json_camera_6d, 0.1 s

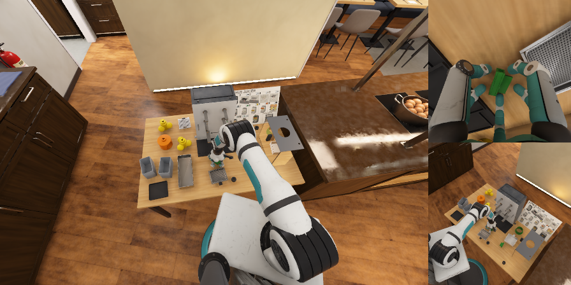R 22 140 1192, 0 53 85, -95 27 -17, 58, tips 0 -37 147, 35 -11 147, 22 30 147, -22 30 147, -35 -11 147. Base. Head 16 58. Camera 1102, 0 -53 -85
{"arm": {"position": [0.022, 0.140, 1.192], "rotation": [0.318, 0.806, -0.500, -0.948, 0.267, -0.172], "gripper": 0.058, "thumb": [0.000, -0.037, 0.147], "index": [0.035, -0.011, 0.147], "middle": [0.022, 0.030, 0.147], "ring": [-0.022, 0.030, 0.147], "little": [-0.035, -0.011, 0.147]}, "base": [0.000, 0.000, 0.000], "head": [0.280, 1.013]}

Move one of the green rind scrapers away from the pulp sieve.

{"arm": {"position": [0.022, 0.140, 1.193], "rotation": [0.317, 0.806, -0.500, -0.948, 0.267, -0.172], "gripper": 0.046, "thumb": [0.000, -0.029, 0.147], "index": [0.028, -0.009, 0.147], "middle": [0.018, 0.024, 0.147], "ring": [-0.018, 0.024, 0.147], "little": [-0.028, -0.009, 0.147]}, "base": [0.000, 0.000, 0.000], "head": [0.280, 1.013]}
